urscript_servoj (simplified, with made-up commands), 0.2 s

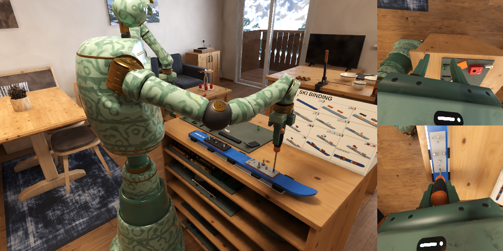R joints 68 30 -54 64 103 -124 120, 575 -278 204, 1 0 -100, 79 62 1, 30. L joints 11 122 -57 123 111 -41 -51, 209 523 184, 0 -1 -100, 94 34 0, 50. Torso joints 438. Base. Camera 141 -987 653, 11 89 -44, 99 -15 -4
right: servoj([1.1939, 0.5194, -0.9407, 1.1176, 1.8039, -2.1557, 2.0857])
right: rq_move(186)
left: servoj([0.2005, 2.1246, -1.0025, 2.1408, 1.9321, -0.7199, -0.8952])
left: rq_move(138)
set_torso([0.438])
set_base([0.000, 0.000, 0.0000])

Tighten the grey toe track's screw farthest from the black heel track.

right: servoj([1.2109, 0.5319, -0.9876, 1.1169, 1.8300, -2.1272, 2.5427])
right: rq_move(207)
left: servoj([0.2000, 2.1245, -1.0008, 2.1407, 1.9328, -0.7212, -0.8943])
